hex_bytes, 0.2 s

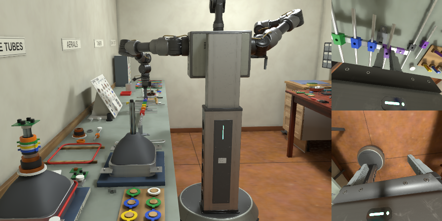R 668 204 2178, 0 100 0, 99 -1 13, 110. L -161 410 2234, -1 100 0, -2 0 100, 17. Base. Camera 516, 0 23 97, 100 2 0

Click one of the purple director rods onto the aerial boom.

8008008008008008000007FC7F786B800800800FFF800800800
